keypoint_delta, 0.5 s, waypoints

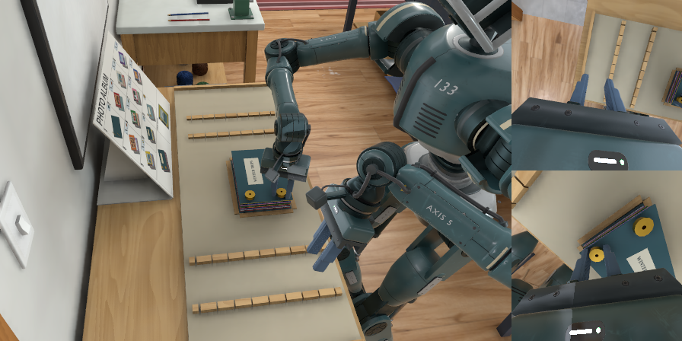R 108 822 771, -1 100 0, -97 -1 22, 25. L 143 649 457, -35 92 -18, -16 13 98, 30. Base. Camera 884, 4 70 72, 100 -5 0

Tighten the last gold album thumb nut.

R500500501461500488539500508 L500500500 B500500500
